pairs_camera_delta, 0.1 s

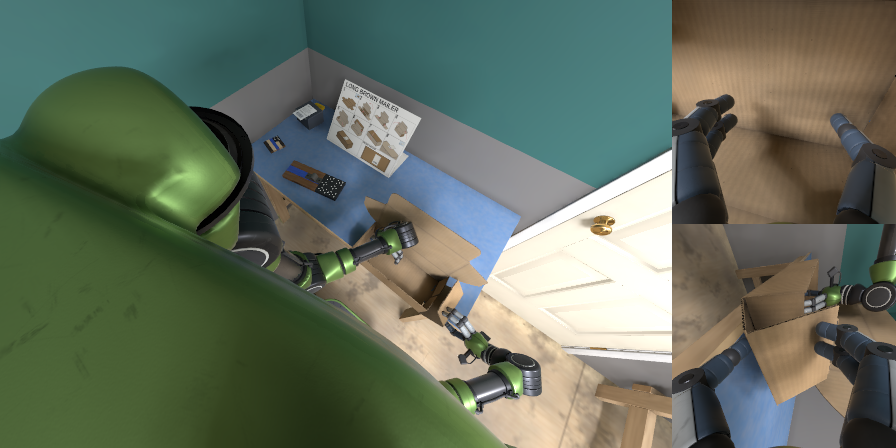R 384 324 788, -59 -55 59, -18 -62 -76, 66, tips 0 -43 141, 12 41 142, -12 40 142. L 208 116 942, 17 52 84, -73 -51 47, 105, tips 0 62 145, 12 -61 146, -12 -60 147. Base. Camera 1779, 0 -44 -90

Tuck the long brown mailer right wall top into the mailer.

R: position x=+0 y=-2 z=+1 rotation rx=+0.2 ry=+0.1 rz=-0.1 grip=-2 thumb thumb_x=+0 thumb_y=+1 thumb_z=+0 index index_x=+0 index_y=-1 index_z=+0 middle middle_x=+0 middle_y=-1 middle_z=+0 | L: position x=-2 y=+5 z=+9 rotation rx=-2.0 ry=+1.9 rz=-0.6 grip=+1 thumb thumb_x=+0 thumb_y=+1 thumb_z=+0 index index_x=+0 index_y=+0 index_z=+0 middle middle_x=+0 middle_y=+0 middle_z=+0 | base forward=+0 left=+0 turn_left=+0.0
